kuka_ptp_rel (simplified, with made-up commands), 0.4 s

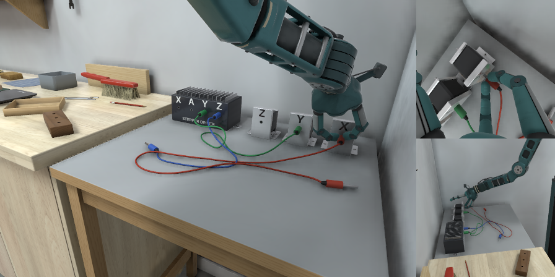R joints 36 16 53 -96 28 -113, 538 -259 57, 47 -25 -85, -88 -13 -45, 78, tips 0 -116 131, 11 7 151, -11 6 151. Torso joints 839. Base. Camera -91 -218 271, 84 38 -39, 42 -91 1

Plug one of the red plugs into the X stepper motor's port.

PTP_REL {A1 -0.06, A2 -0.14, A3 0.31, A4 -0.24, A5 -0.04, A6 0.30}
GRIP(87.0)
SET_index({index_x 23.3, index_y 14.0, index_z 7.5})
SET_middle({middle_x -23.0, middle_y 13.9, middle_z 7.6})
